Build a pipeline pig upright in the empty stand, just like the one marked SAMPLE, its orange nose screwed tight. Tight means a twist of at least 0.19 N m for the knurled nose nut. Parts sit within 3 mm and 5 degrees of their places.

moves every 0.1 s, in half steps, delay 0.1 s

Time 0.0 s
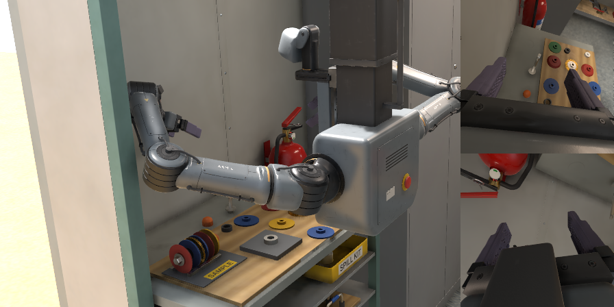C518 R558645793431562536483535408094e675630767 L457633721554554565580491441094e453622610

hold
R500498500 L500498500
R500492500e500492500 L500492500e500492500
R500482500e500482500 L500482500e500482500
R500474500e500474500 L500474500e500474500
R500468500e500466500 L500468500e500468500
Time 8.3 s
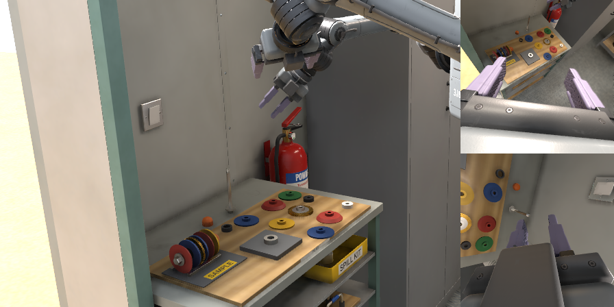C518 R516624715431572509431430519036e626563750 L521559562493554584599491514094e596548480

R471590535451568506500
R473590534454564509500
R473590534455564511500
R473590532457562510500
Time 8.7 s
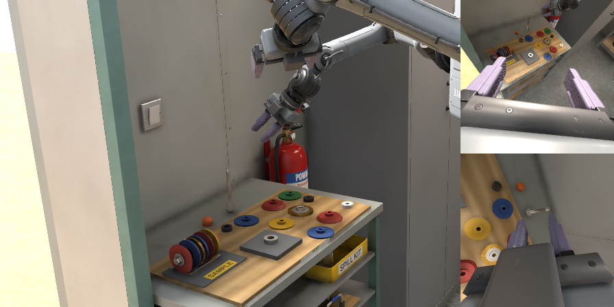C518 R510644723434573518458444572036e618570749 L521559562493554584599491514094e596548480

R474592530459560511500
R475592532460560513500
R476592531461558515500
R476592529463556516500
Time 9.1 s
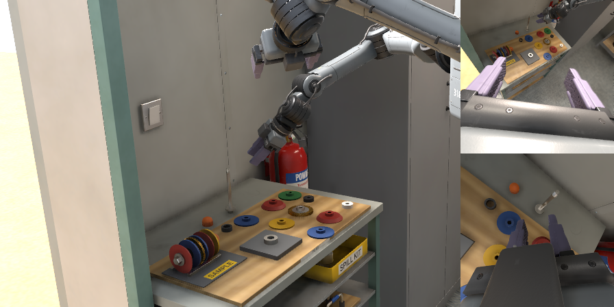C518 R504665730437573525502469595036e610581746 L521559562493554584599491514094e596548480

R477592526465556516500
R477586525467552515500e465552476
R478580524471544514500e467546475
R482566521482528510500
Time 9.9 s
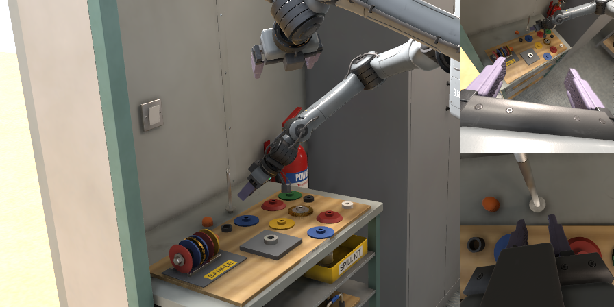C518 R497695739440573532547500588036e599600737 L521559562493554584599491514094e596548480

R498504501
hold
hold
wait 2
R480504509
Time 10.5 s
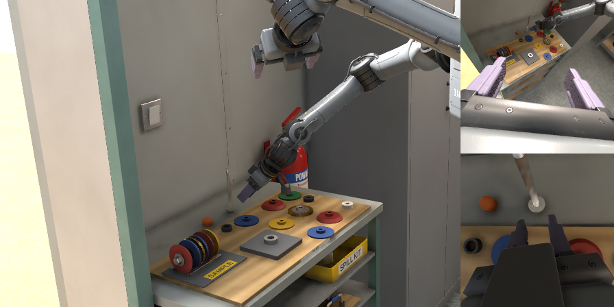C518 R497695739440573532547500588036e599600737 L521559562493554584599491514094e596548480

R462508519
R452506522
R456506525
R461502521
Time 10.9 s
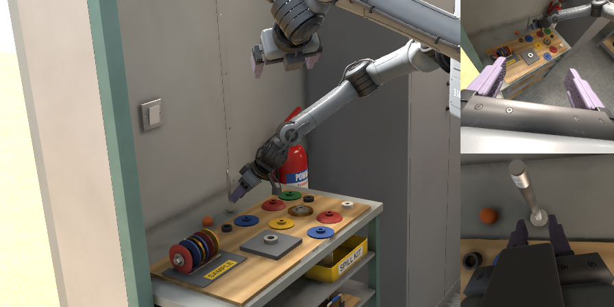C518 R487697744440573532547500588036e593604732 L521559562493554584599491514094e596548480

R470500516
R482498508
hold
hold
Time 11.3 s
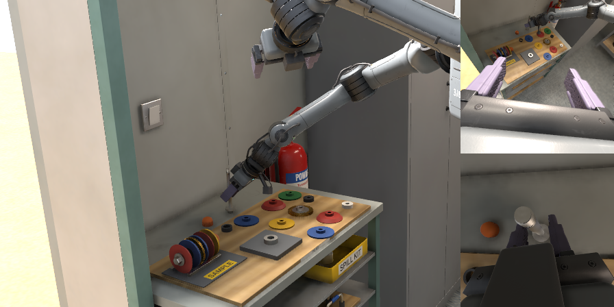C518 R483697746440573532547500588036e590606729 L521559562493554584599491514094e596548480

hold
R500500500500500500464
hold
hold
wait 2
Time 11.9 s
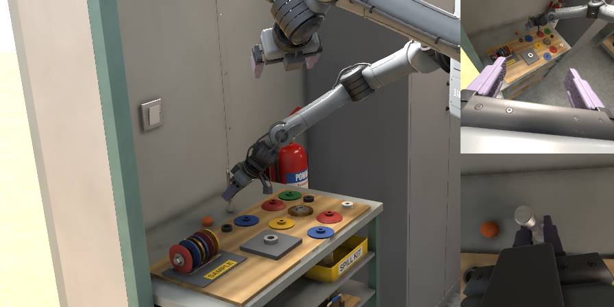C518 R483697746440573532547500588016e590606729 L521559562493554584599491514094e596548480

hold
R502498499
R501480497
R502458493500498500500
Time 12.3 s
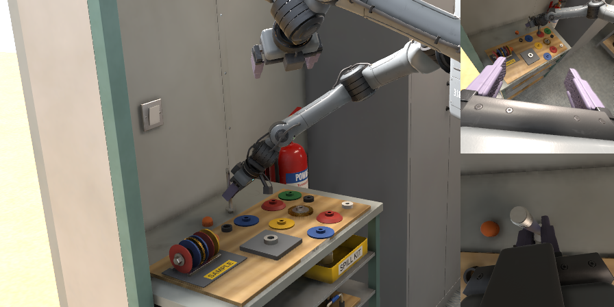C518 R483695746440573532547500588015e591605730 L521559562493554584599491514094e596548480

R510452467500494500500
R524458437500492500500
R533474415500494500500e520476521
R537484408500494500500e513482515
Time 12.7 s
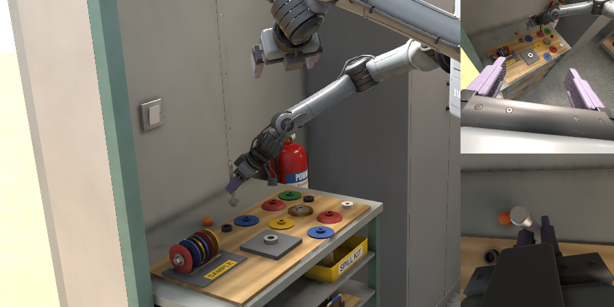C518 R488687733439573529543500590015e596599736 L521559562493554584599491514094e596548480

R536488404500494500500
R536488404500494500500
R536486404500492500500
R536488404500492500500
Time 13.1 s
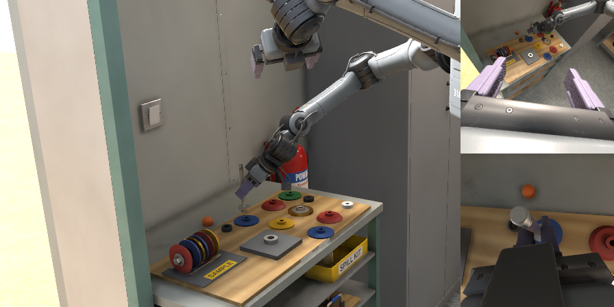C518 R496684712437573526538500592015e597598737 L521559562493554584599491514094e596548480

R536488404500494500500
R536490404500494500500
R538492403500494500500e485514486
R536494406500494500500
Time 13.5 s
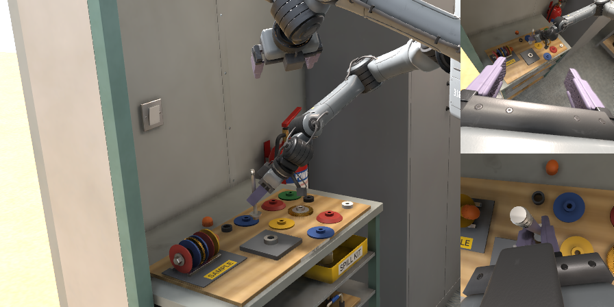C518 R505682690436573523534500594015e596602735 L521559562493554584599491514094e596548480

R532500412500494500500
R531508420500494500500
R524510437
R514508460
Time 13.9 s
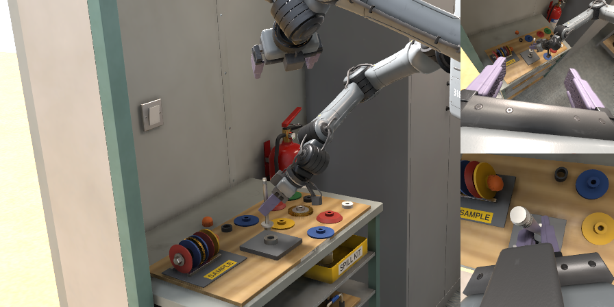C518 R512683673435573521530500595015e593608730 L521559562493554584599491514094e596548480

R506504481
hold
hold
hold
hold
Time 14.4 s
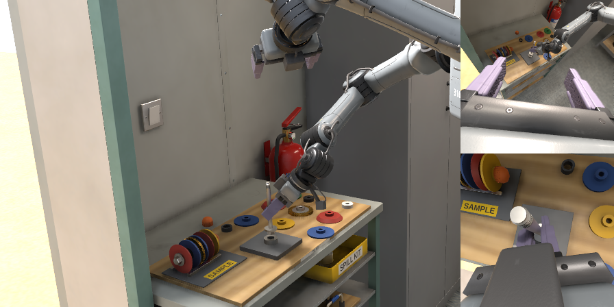C518 R512683671435573521530500595015e592609728 L521559562493554584599491514094e596548480

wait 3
R498502501
R498506501
R497508499
R499510498
R499510498
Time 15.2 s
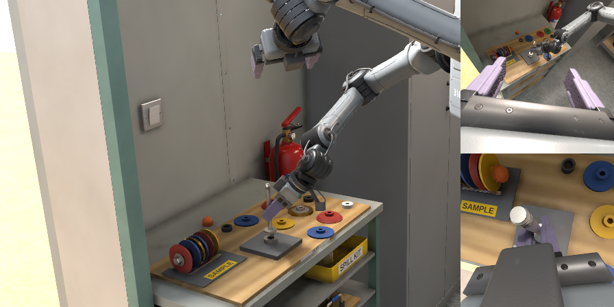C518 R512685671435573521530500595015e592609728 L521559562493554584599491514094e596548480

R500510500
R500510500
R500508500
R500510500
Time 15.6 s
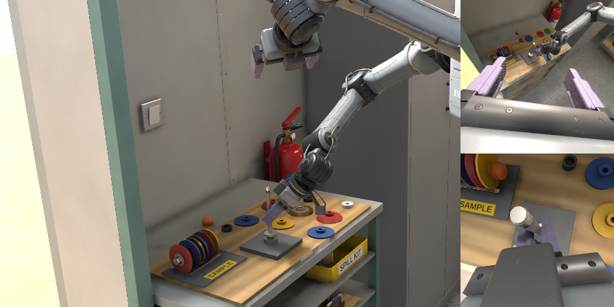C518 R512687670435573521530500595015e591610728 L521559562493554584599491514094e596548480

R498510501
R500508500
hold
hold
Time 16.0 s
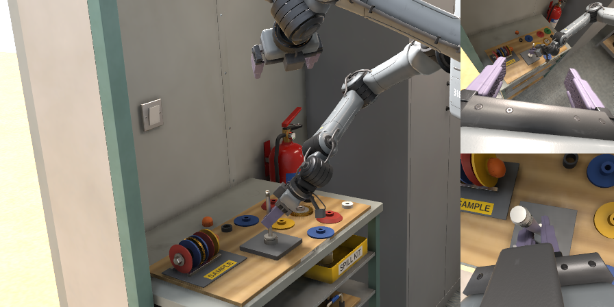C518 R512689670435573521530500595015e591610727 L521559562493554584599491514094e596548480

hold
hold
R501500502500500500533
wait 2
R500500500
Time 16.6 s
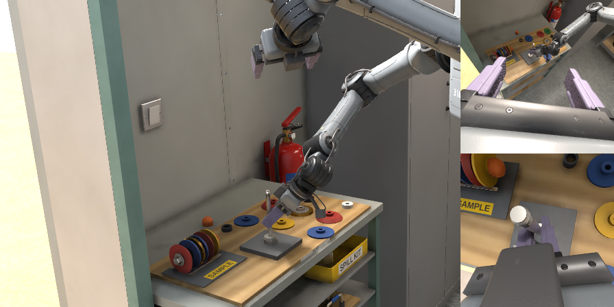C518 R512689671435573521530500595022e591610727 L521559562493554584599491514094e596548480

hold
hold
hold
hold
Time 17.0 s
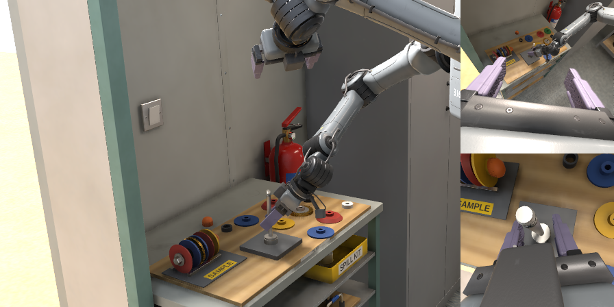C518 R512689671435573521530500595048e591610727 L521559562493554584599491514094e596548480

R508498497
R527490491e503492508
R546482485
R559476481
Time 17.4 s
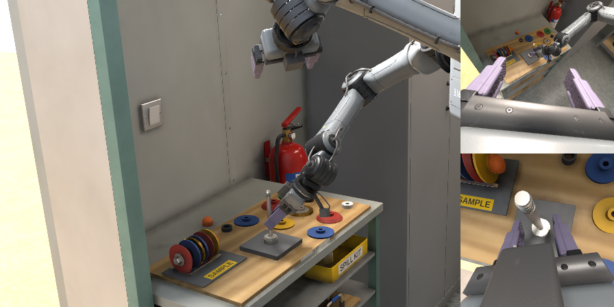C518 R517687669435573521530500595048e592609729 L521559562493554584599491514094e596548480

R563478494
R557482526500504500500
R540494556500508500500
R515506584499512498500
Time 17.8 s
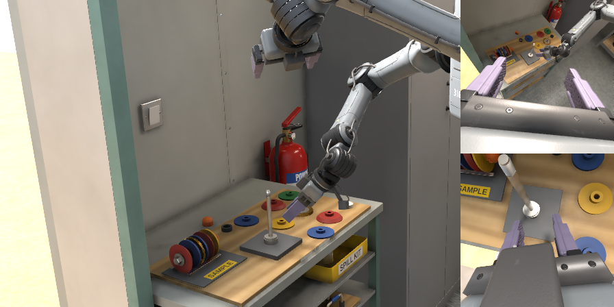C518 R530684674436573523533500594048e598604735 L521559562493554584599491514094e596548480

R495514599499512498500e528456533
R490516604500512500500e524454528
R489514602500512500500
R491516602500512500500
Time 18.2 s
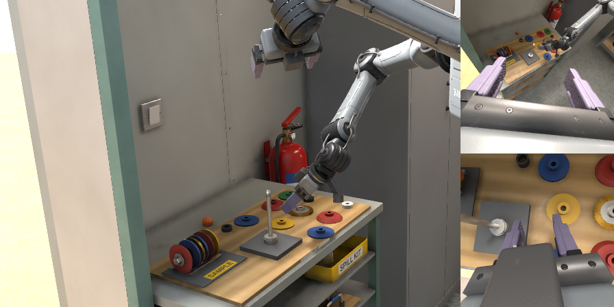C518 R528687696439574528542500591048e604595741 L521559562493554584599491514094e596548480

R490514604500512500500
R492514604499510498500
R489514602499512498500
R491516602500512500500
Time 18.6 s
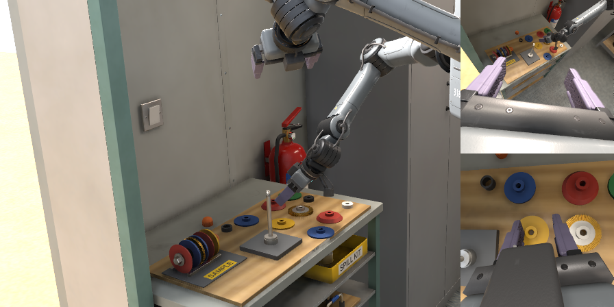C518 R526690719442574533550500587048e609589744 L521559562493554584599491514094e596548480

R492516597500512500500
R492514591500510500500
R491510576500508500500
R498508558500506500500
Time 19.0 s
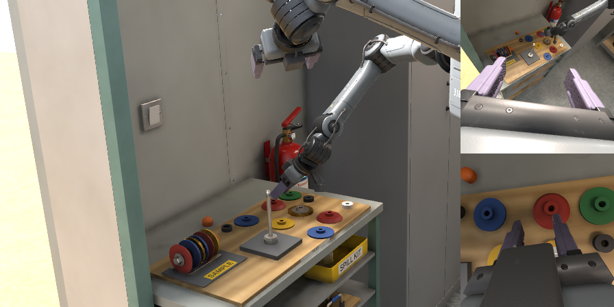C518 R524693739445574538556500583048e611587745 L521559562493554584599491514094e596548480

R498506532500504500500
R500502513
hold
R500500500
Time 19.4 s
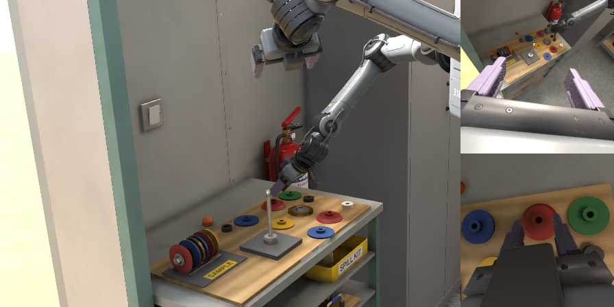C518 R524694744445574539558500582048e611587746 L521559562493554584599491514094e596548480

hold
R492508503
R480524511
R475534514
R481534513e477524487
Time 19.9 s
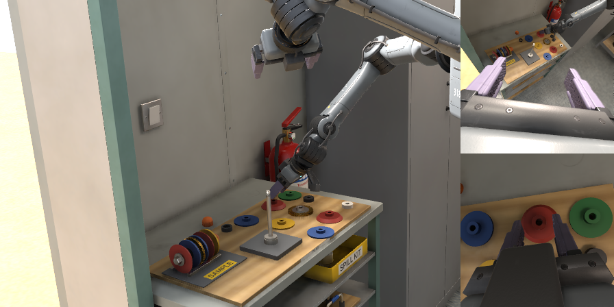C518 R521698745445574539558500582048e609592744 L521559562493554584599491514094e596548480

R489528510
hold
R500504500
hold
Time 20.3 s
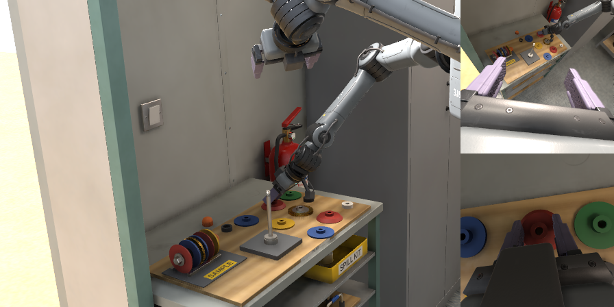C518 R519702747445574539558500582048e607594742 L521559562493554584599491514094e596548480

hold
R500498500500500500460
R500498500500500500460
R500500500500500500460
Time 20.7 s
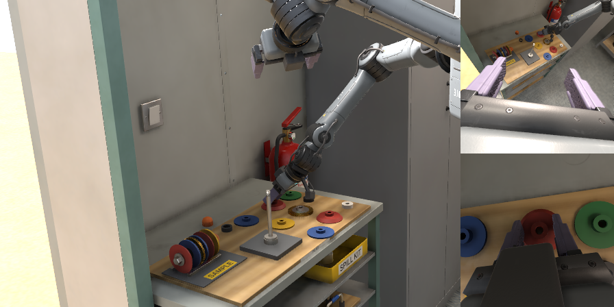C518 R519702747445574539558500582048e607594742 L521559562493554584599491514094e596548480

hold
R500500500500500500463
hold
R500490500
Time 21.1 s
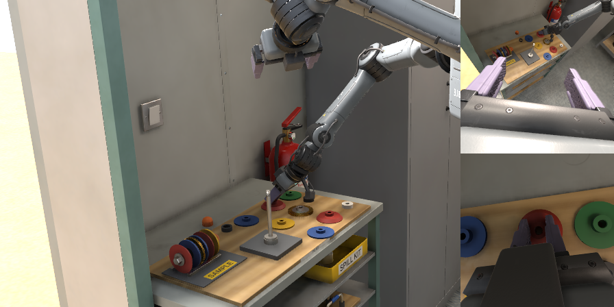C518 R519702747445574539558500582027e607594742 L521559562493554584599491514094e596548480

R500470500500498500500
R499446496500494500500
R499424490500492500500
R498412473500488500500
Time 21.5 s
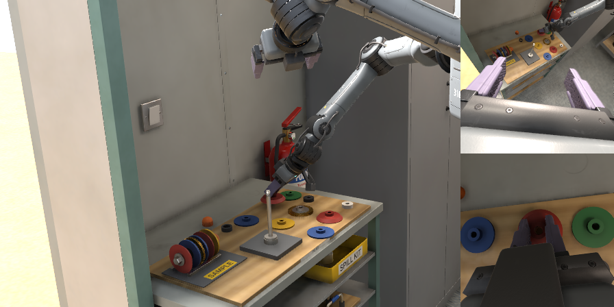C518 R519691745444574537555500584027e610586745 L521559562493554584599491514094e596548480

R493414454500484500500
R491424435500482500500
R492438418500480500500
R490446411500478500500
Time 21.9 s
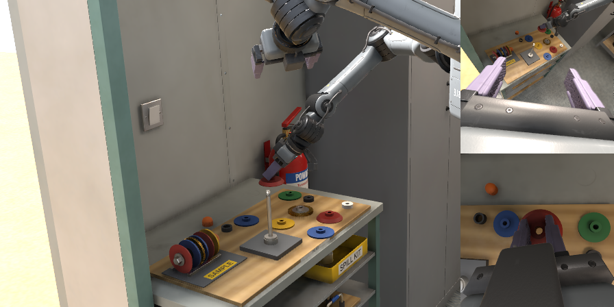C518 R517674732439574529543500590027e614579748 L521559562493554584599491514094e596548480

R488452407500478500500
R490452406500478500500
R492452406500478500500
R490454406500478500500
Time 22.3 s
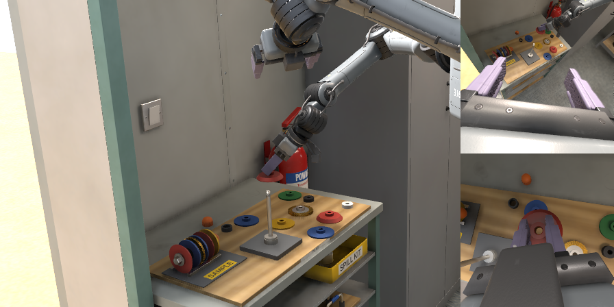C518 R515663711435574518526500596027e612579747 L521559562493554584599491514094e596548480

R490458404500478500500
R490464400500480500500
R490474398500482500500
R490488400500484500500e445532474
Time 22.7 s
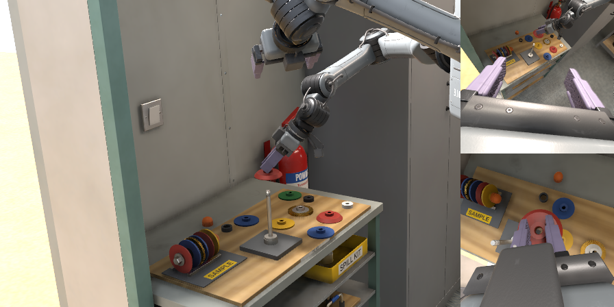C518 R513655689433574508511500599027e605584744 L521559562493554584599491514094e596548480

R493500408500488500500e443532468
R493504422500492500500
R496508442499494498500
R498506467
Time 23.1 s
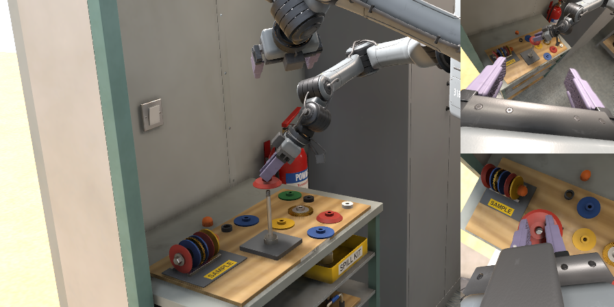C518 R512656672433574503504500600027e594591737 L521559562493554584599491514094e596548480

R498502488
R499500496
R500500500
hold
R501504502
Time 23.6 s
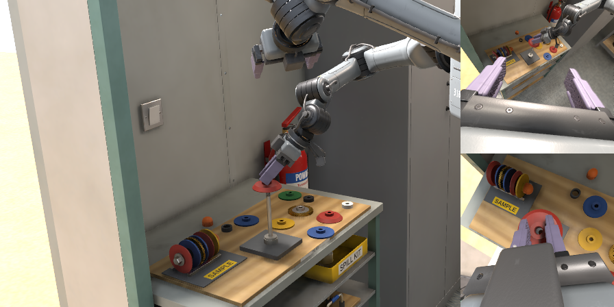C518 R512656670433575503504500600027e593592736 L521559562493554584599491514094e596548480

R503514503
R503520503
R503524501
R502530499
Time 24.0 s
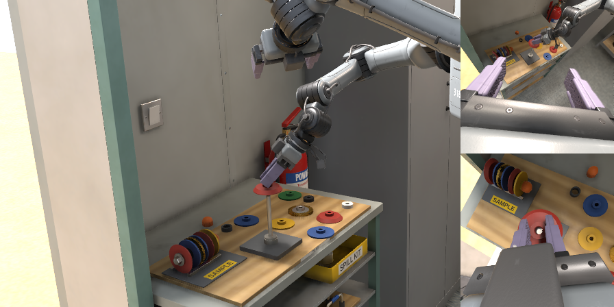C518 R512659670433575503504500600027e594593737 L521559562493554584599491514094e596548480

R502538499
R500548500
R500562500
R500570500
